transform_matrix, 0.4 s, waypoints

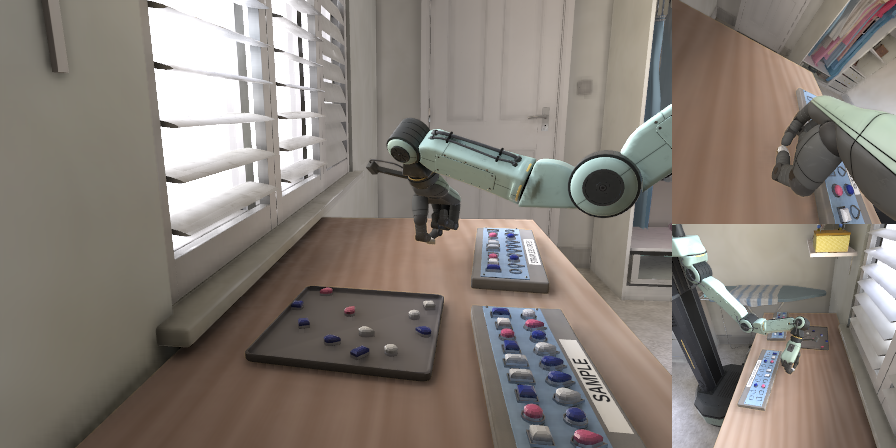R 669 -248 43, 0 0 -100, -40 -92 0, 3, tips 22 39 129, 25 69 131, 8 53 80, -13 50 71. Base. Camera 534 831 333, 31 -93 -22, -95 -31 -3
matrix: 0.918 -0.397 0.004 0.669 -0.397 -0.918 0.000 -0.248 0.004 -0.001 -1.000 0.043; gripper: 0.003; thumb: 0.022 0.039 0.129; index: 0.025 0.069 0.131; middle: 0.008 0.053 0.080; ring: -0.013 0.050 0.071
base: 0.000 0.000 0.000

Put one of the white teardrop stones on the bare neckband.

matrix: 0.999 0.039 -0.006 0.553 0.039 -0.999 -0.003 -0.309 -0.006 0.003 -1.000 0.051; gripper: 0.000; thumb: 0.023 0.043 0.127; index: 0.025 0.066 0.129
